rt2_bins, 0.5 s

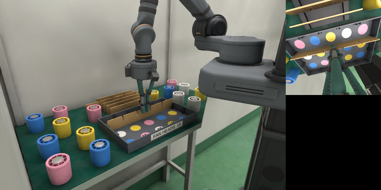R 369 137 54, 0 -1 -100, 15 -99 1, 7. Base. Camera 10 747 389, 48 -80 -36, -86 -51 -1

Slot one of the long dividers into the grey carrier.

0 128 128 122 128 128 128 255 128 128 128
